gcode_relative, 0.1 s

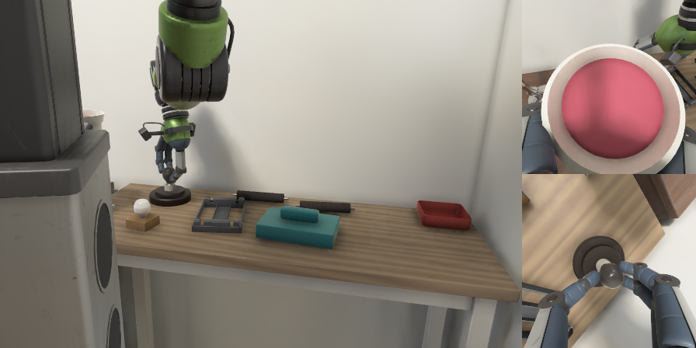R 587 -153 73, 31 16 -94, 84 41 35, 26, tips 0 -20 145, 12 22 146, -12 23 147. L 526 28 174, 55 -48 -69, -65 -76 1, 81, tips 0 50 145, 12 -46 147, -12 -50 146. Base. Camera -416 -183 369, 94 -19 -29, -19 -98 2

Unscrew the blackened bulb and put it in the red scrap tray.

T1 G91 G1 X0.9 Y-0.5 Z0.0 A0.1 B0.0 C11.9 S10.7
T2 G91 G1 X0.0 Y0.0 Z0.0 A0.0 B0.0 C0.0 S66.4
